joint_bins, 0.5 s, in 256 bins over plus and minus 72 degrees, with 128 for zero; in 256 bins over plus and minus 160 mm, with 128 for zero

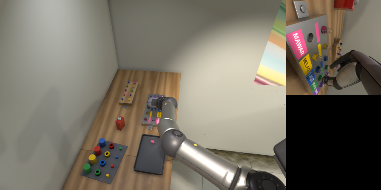R joints 92 22 -70 67 -42 38 44, 451 -693 55, -5 -71 -70, 100 -7 0, 14, tips 13 21 105, 13 58 105, 6 37 59, -8 34 55. Torso joints 752. Base. Camera 299 160 889, 19 -73 -66, -98 -20 -6

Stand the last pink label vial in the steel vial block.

140 123 130 132 82 124 191 45 128 128 128 128 128 128 128 128 130 128 128 128 128 128 128 128
